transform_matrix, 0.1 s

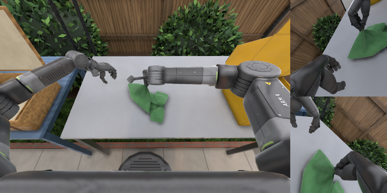R 511 -7 122, 8 2 -100, 98 17 8, 0, tips 14 44 124, 21 53 126, 4 52 126, -13 47 122, -28 49 109. L 557 216 112, 0 0 -100, -71 70 0, 42, tips 15 -18 124, 21 -75 126, 4 -75 125, -12 -75 122, -27 -77 110. Base. Head 0 54. Camera 74 2 631, 57 0 -82, 0 -100 0
right matrix: -0.169 0.982 0.080 0.511 0.986 0.168 0.016 -0.007 0.003 0.082 -0.997 0.122; gripper: 0.000; thumb: 0.014 0.044 0.124; index: 0.021 0.053 0.126; middle: 0.004 0.052 0.126; ring: -0.013 0.047 0.122; little: -0.028 0.049 0.109
left matrix: -0.703 -0.711 0.002 0.557 -0.711 0.703 -0.002 0.216 0.000 -0.003 -1.000 0.112; gripper: 0.042; thumb: 0.015 -0.018 0.124; index: 0.021 -0.075 0.126; middle: 0.004 -0.075 0.125; ring: -0.012 -0.075 0.122; little: -0.027 -0.077 0.110
base: 0.000 0.000 0.000
head: 0.001 0.949

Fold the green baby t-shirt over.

right matrix: -0.178 0.980 0.088 0.509 0.984 0.177 0.016 -0.006 0.000 0.089 -0.996 0.123; thumb: 0.019 0.077 0.108; index: 0.019 0.033 0.117; middle: 0.005 0.041 0.120
left matrix: -0.703 -0.711 0.002 0.557 -0.711 0.703 -0.001 0.216 -0.001 -0.003 -1.000 0.112
head: 0.002 0.948
